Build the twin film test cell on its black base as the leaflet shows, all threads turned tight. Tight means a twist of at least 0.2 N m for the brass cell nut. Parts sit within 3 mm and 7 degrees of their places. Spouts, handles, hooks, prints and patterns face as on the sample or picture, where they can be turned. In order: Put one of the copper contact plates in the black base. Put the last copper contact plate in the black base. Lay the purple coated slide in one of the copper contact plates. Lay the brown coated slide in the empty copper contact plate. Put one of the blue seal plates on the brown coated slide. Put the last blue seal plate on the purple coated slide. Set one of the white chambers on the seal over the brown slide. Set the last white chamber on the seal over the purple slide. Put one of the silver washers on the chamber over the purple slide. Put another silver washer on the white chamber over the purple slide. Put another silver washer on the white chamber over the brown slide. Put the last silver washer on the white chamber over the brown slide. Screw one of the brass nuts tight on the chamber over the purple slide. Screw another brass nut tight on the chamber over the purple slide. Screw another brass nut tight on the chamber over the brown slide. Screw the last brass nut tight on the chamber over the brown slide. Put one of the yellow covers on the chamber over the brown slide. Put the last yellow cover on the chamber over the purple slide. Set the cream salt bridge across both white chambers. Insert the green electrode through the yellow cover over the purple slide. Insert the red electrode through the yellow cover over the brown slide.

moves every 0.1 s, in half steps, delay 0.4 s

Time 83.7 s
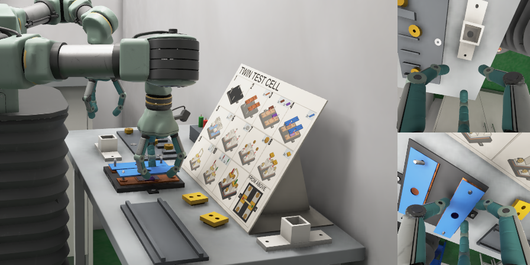C516 R483621610499600502532503405052t500462647i526517646m473517645e491546541 L439607690500600500454500411064t500540647i534480647m466480647e401542748

R499508498
R499504498
hold
hold
Rt500507498i499496499m502496499
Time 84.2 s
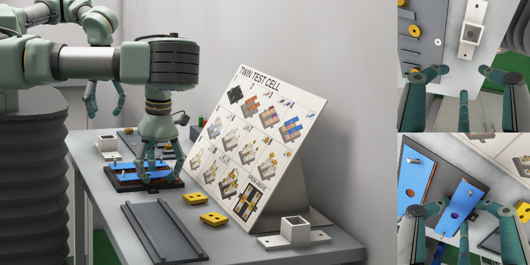C516 R482624610499600502532503405052t500462647i526517645m473517645e491547541 L439607690500600500454500411064t500540647i534480647m466480647e401542748

Rt500502500i500499500m501499500
Rt500499500i501500500m499500500
Rt500498500i502501500m498501500
Rt500497500i503502500m496502500
Rt500496500i504502500m496502500
Ri509504501m492504501
Rt500499499i510504501m491504501
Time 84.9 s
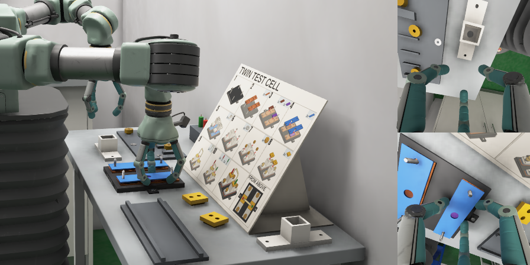C516 R482625610499600502532503405053t500460647i527517645m473517645e491548541 L439607690500600500454500411064t500540647i534480647m466480647e401542748

Rt500501499i510504501m491503501
Ri508503501m492502501
Ri506502501
R497492500m496501501
R497484500
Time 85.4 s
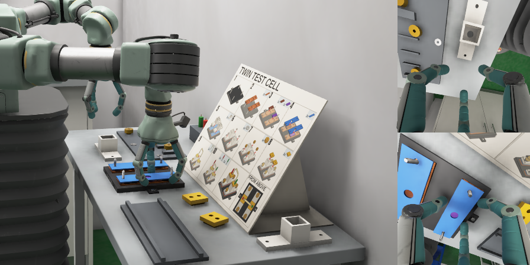C516 R483625610499600502532503405066t500456647i533520646m466521646e491548541 L439607690500600500454500411064t500540647i534480647m466480647e401542748

R497466500499498498500i500499500m501500500
R499454498496500498500i496498500m504499500
R499452498496500498500
R497462500
R496476498
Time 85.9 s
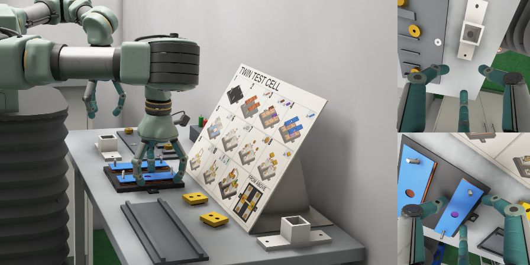C516 R482624610499600502532502405075t500457646i541523647m459523647e491547541 L439607690500600500454500411064t500540647i534480647m466480647e401542748

Ri499500500
hold
hold
R508492485500506500500t500504500i496498500m504498500 L502498487
R520484468499512498500t500505500i495497500m505497500 L508498472
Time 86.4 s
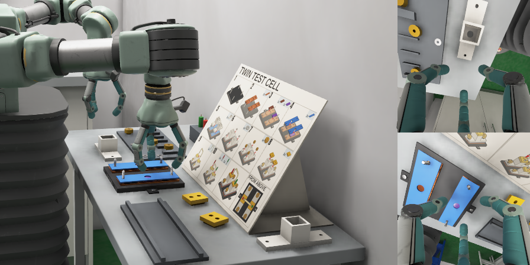C516 R482615610500600500533500405070t500457646i538521647m462522647e491541542 L439607690500600500454500411064t500540647i534480647m466480647e401542748

R536474443500520500500 L515498450
R547466423500528500500i496498499m504498499 L520498433500502500500
R559460408500534500500t500510498i487493496m512493496 L523498425
R562458403500536500500t500503500i495497499m504497499 L523496428
R563456402500538500500t500508498i490494497m510494497 L517498443
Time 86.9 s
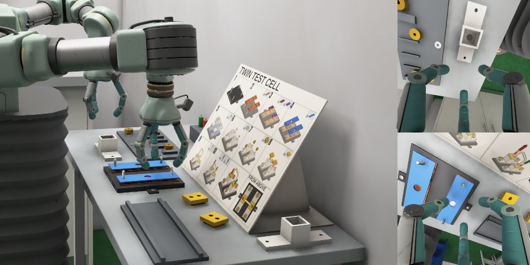C516 R485613607501600500528500404063t500461646i534520647m466520647e490540539 L440607687500600500454500411064t500540647i534480647m466480647e404542747

R562456403500538500500t500496501i506503502m495503502 L510498460
R563456404499536498500 L503498479
R562456406499536498500
R562456406497538500500
R562456403497538500500 L498498501
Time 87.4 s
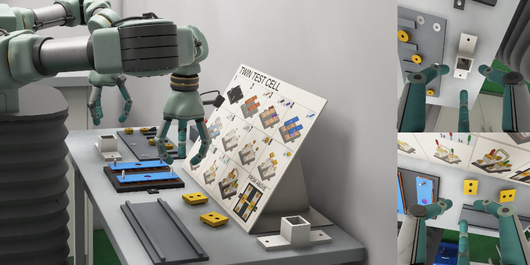C516 R499605585500600501501501400043t500468645i524514644m475514644e482537520 L445607672500600501453501412064t500540647i534480647m466480647e420541738

R563456404499538498500
R563456404499536498500
R562456403500536500500
R563454404500536500500
R567456409499536498500
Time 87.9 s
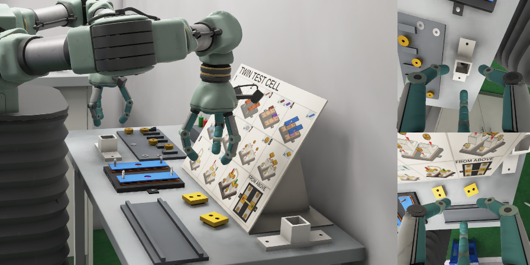C516 R514595563500600500471500404056t500464646i531518647m469518647e473535506 L446607670500600500453500412064t500540647i534480647m466480647e423542736

R573458419497534500500
R589468450497526500500
R602482484499518498500
R600510512
R583536524
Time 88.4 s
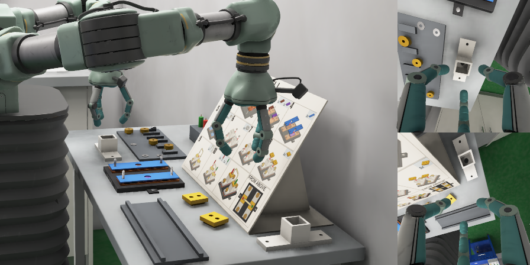C516 R530585540500600500444500417056t500464646i531518647m469518647e469532503 L446607670500600500453500412064t500540647i534480647m466480647e423542736

R551562523
R522574513499500498500
R504578505
R498576501
R496564501
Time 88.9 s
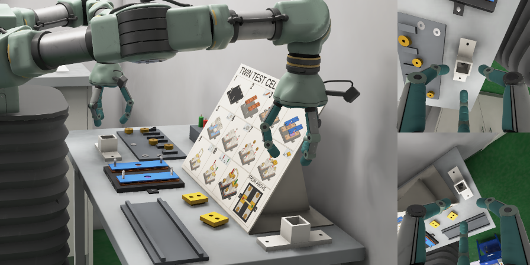C516 R551587538499600500435500424056t500464646i532518647m469518647e481531520 L446607670500600500453500412064t500540647i534480647m466480647e423542736

R496550501
R497526503
hold
hold
hold
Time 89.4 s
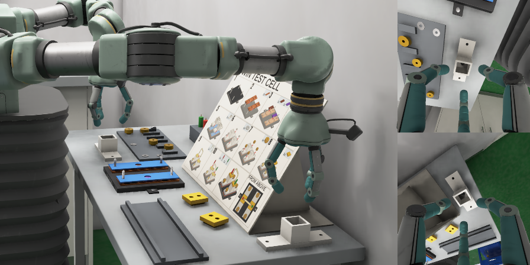C516 R553605538500600500435499424056t500464646i532518647m469518647e484542522 L446607670500600500453500412064t500540647i534480647m466480647e423542736

hold
hold
R495496504
R494496505
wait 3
L497512500
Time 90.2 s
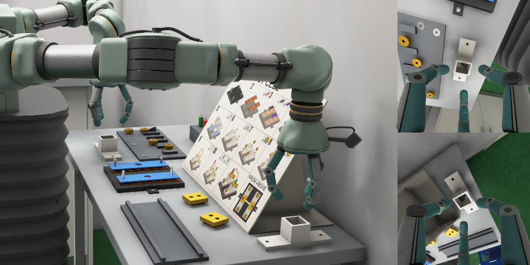C516 R553607539500600500435500424056t500464646i532518647m469518647e484543522 L446607670500600500453500412064t500540647i534480647m466480647e423542736

L497526500
L497542500
L497546500
L497546500497500500500
L497540500
L497530500
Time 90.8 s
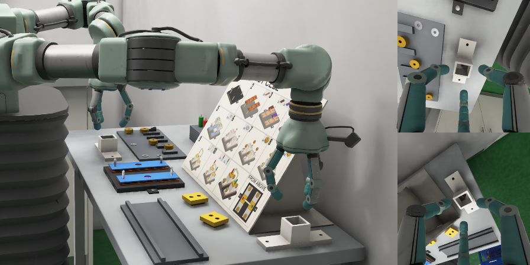C516 R553607539500600500435500424056t500464646i532518647m469518647e484543522 L446610670500600500453500412064t500540647i534480647m466480647e423543736

L497520500
hold
L498502501
hold
Lt500495500i495503500m504502500
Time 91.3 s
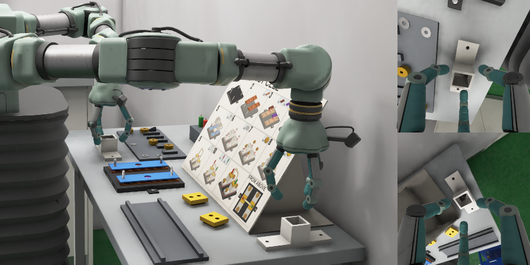C516 R553607539500600500435500424056t500464646i532518647m469518647e484543522 L446620670500600499453499412064t500540647i534480647m466480647e424550736

hold
Lt500495500m504502500
Lt500495500i495503500m504502500
Lt500495500i496503500m504502500
Lt500495500i495503500m504502500
Lt500499500i501500500m504502500
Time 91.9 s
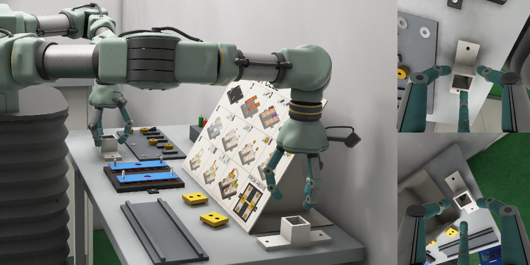C516 R553607539500600500435500424056t500464646i532518647m469518647e484543522 L446621670500600499453499412056t500536647i531482647m468482647e424551736

Li501500500m504502500
Lt500495498i493504497m505503498
Lt500489497i485508495m511507496
Lt500485495i480511492m516510493
Li482510493
Li484510493
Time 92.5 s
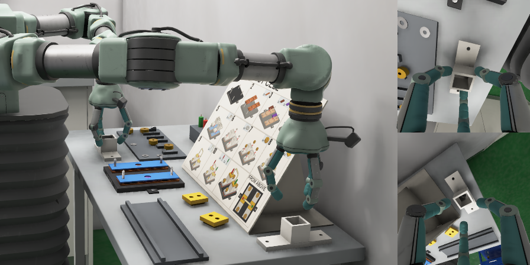C516 R553607539500600500435500424056t500464646i532518647m469518647e484543522 L446620670500600499453499412049t500532647i529484647m473484647e424551736

Li490505496m517511493
Li490504496
hold
hold
L496480501i489503496m516512492
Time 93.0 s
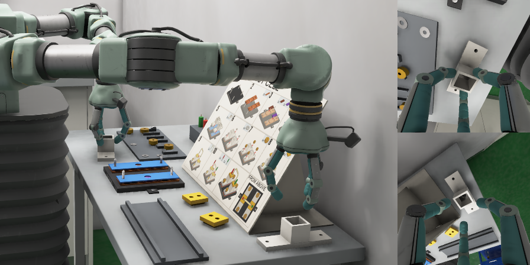C516 R553607539500600500435500424056t500464646i532518647m469518647e484543522 L446621670500600499453499412040t500528646i522489645m474484646e424551736

L499460498500496500500
L510442484500480500500
L521436466500460500500
L534448447500438500500i489502497m515513493
L541464437500422500500
L544476428500416500500
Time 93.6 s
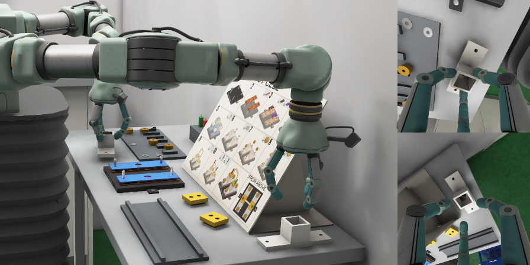C516 R553607539500600500435500424056t500464646i532518647m469518647e484543522 L446616670500600499455499411039t500528646i522489645m474485646e424549736

L544478428500414500500
L545478430500414500500
L544478431500414500500e553518429
L545478430502414499500e550520429
L544480428502414499500e547518423
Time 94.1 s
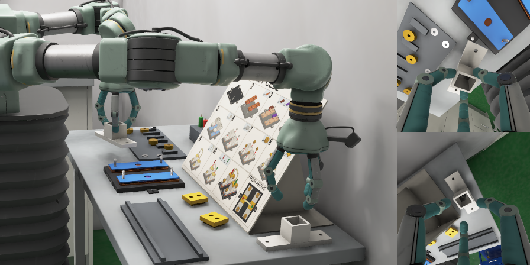C516 R553607539500600500435500424056t500464646i532518647m469518647e484543522 L455607656500600500508500400040t500528646i521488645m474485646e435547725

L542490432499418498500i489502496m515513492e540516427
L536502440499426498500e532520436
L524518461499450498500e519530458
L510528481500474500500i491503497e511530475
L502524496
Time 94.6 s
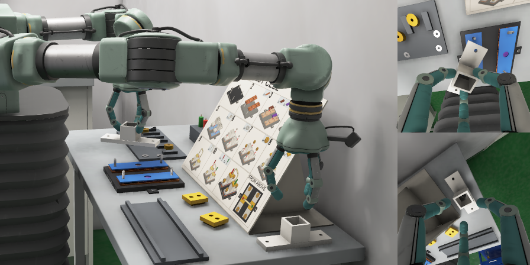C516 R553607539500600500435500424056t500464646i532518647m469518647e484543522 L466603639500600500570500428040t500528646i521488645m474485646e447550708

hold
hold
hold
hold
L495498504500494497500t499488496i493503497
